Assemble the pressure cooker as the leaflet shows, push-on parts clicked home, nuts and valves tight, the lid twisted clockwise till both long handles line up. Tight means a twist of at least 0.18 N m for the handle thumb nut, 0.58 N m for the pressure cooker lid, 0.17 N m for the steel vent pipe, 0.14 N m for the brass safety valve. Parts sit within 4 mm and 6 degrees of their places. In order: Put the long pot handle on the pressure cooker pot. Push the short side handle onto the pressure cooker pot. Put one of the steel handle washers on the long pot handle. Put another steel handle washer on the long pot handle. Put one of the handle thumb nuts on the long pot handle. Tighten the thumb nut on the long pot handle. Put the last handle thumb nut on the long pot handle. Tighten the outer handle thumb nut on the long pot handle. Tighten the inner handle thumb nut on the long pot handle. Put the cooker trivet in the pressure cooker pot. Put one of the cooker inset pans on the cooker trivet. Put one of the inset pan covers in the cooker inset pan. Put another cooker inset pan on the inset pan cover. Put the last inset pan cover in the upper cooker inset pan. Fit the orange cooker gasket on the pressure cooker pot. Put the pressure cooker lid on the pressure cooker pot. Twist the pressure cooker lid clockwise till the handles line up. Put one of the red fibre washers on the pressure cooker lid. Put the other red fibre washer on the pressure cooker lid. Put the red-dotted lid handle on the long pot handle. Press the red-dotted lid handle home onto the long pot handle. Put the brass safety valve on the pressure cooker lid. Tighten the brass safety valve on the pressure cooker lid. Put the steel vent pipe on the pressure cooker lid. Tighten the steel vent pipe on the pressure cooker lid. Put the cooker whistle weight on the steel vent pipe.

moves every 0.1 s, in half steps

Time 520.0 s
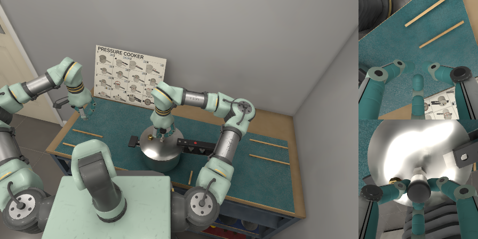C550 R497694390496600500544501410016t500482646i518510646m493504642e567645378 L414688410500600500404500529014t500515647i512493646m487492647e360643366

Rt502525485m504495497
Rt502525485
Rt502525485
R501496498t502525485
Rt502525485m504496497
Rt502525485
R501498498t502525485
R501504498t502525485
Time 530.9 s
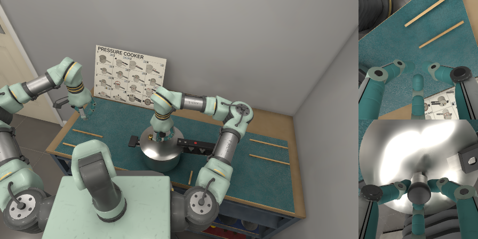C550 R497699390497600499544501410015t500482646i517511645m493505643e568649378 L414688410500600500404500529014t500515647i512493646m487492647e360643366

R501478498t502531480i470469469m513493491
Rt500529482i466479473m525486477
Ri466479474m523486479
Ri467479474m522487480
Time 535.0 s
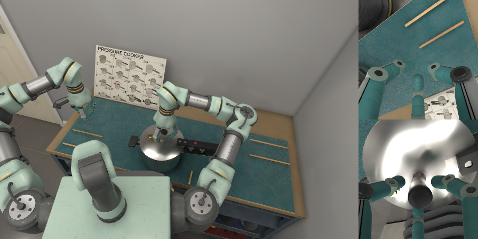C550 R499697391488599492544498410044t500470646i526515647m474515647e572651376 L414688410500600500404500529014t500515647i512493646m487492647e360643366

R511492505479500531500
R509494504482500526500
R506494502486500520500
hold
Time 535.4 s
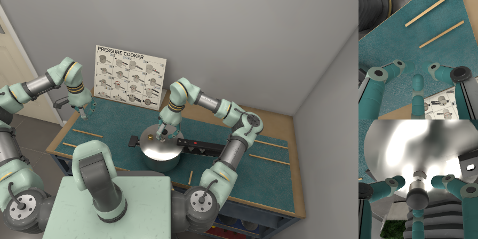C550 R500696392471594481544495411044t500470646i526515647m474515647e577657372 L414688410500600500404500529014t500515647i512493646m487492647e360643366

hold
hold
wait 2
Rt500507500i493496500m507496500
Rt500511500i490494500m510494500
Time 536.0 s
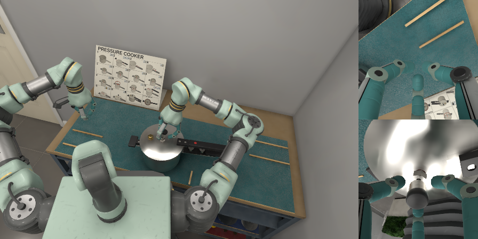C550 R500696392470593480544495411042t500471646i525514647m475514647e578657372 L414688410500600500404500529014t500515647i512493646m487492647e360643366

Rt500511500i490494500m511494500
Rt500502499i496497498m504498498
Rt500509496i487492493m513492493
Rt500518491i477487485m523487485
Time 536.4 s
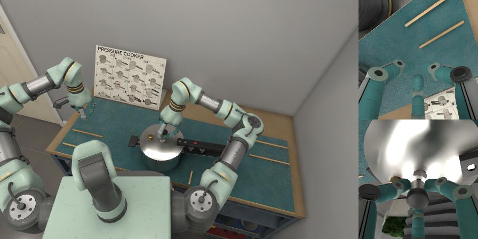C550 R500696392470593480544495411023t500479646i516509645m484509646e578657372 L414688410500600500404500529014t500515647i512493646m487492647e360643366

Rt500524487i472485480m528484480
Ri473486481
hold
R499496497503500495500t500521488m528483480
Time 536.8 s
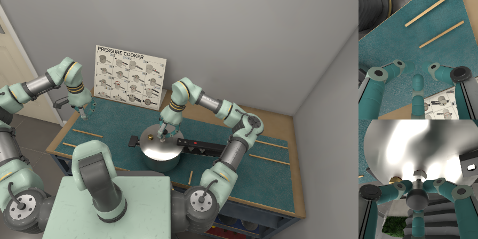C550 R500696392470593480544495411019t500482645i515508645m485509645e578657372 L414688410500600500404500529014t500515647i512493646m487492647e360643366

R498496496507500490500
R496496495513500485500
R495496494515500481500
R495496494517500478500
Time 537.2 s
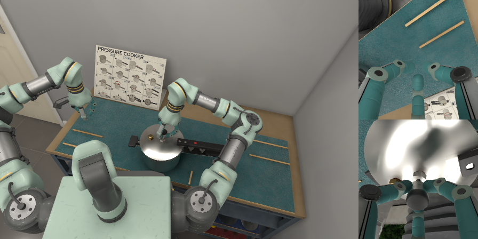C550 R499696392477596485544497410019t500482645i515508645m485509645e576654373 L414688410500600500404500529014t500515647i512493646m487492647e360643366

R495494494517500475500
R495496494517500475500
R495496494516500477500
R495496494514500480500
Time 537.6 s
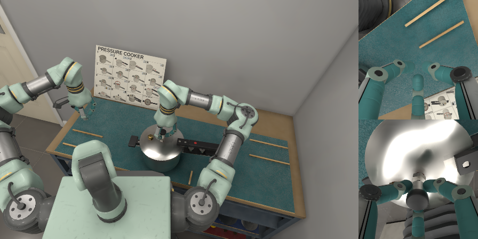C550 R499696391492600495544499410019t500482645i515508645m485509645e570648376 L414688410500600500404500529014t500515647i512493646m487492647e360643366

R497496493511500483500
R499498494508500488500
R499498494505500493500i473487482m527482480
R499498497
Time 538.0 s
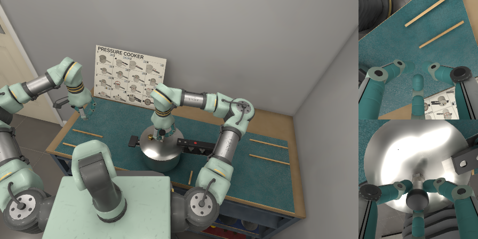C550 R499696391500600501544501410019t500482645i515508645m485509645e567645378 L414688410500600500404500529014t500515647i512493646m487492647e360643366

hold
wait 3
R499496497
R499496494
hold
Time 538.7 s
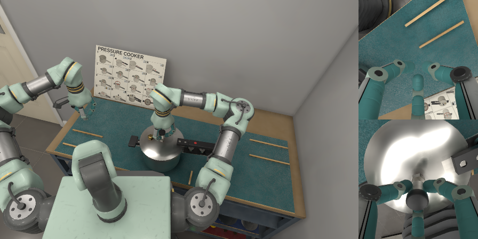C550 R499696391501600501544500410019t500482645i515508645m484508645e567645378 L414688410500600500404500529014t500515647i512493646m487492647e360643366

hold
R498502496t500523486i471486480m529482477
R498508496t500525486i470486479m531481476
R499516494t500525485i469485478m531480475
